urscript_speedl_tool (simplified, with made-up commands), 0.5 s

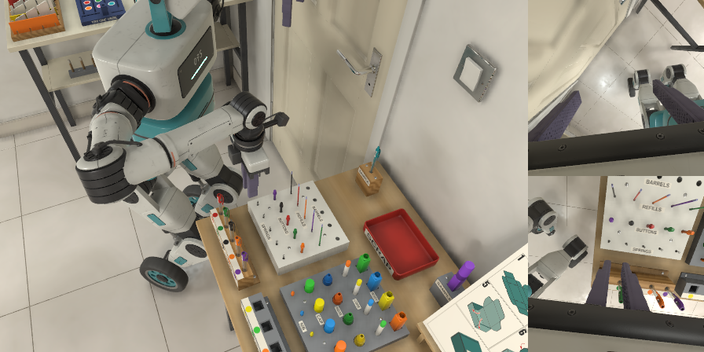R -34 871 654, -1 100 -1, 38 0 -93, 19. L 87 703 1181, 0 100 0, -32 0 -95, 128. Base. Camera 988, 0 78 62, 100 0 0

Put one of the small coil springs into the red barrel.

right: speedl(in_tool([0.045, -0.038, 0.160, 0.00, 0.00, 0.00]), a=5)
right: rq_move(217)
left: speedl(in_tool([0.000, 0.000, 0.000, 0.00, 0.00, 0.00]), a=5)
left: rq_move(0)
set_base([0.000, 0.000, 0.000])
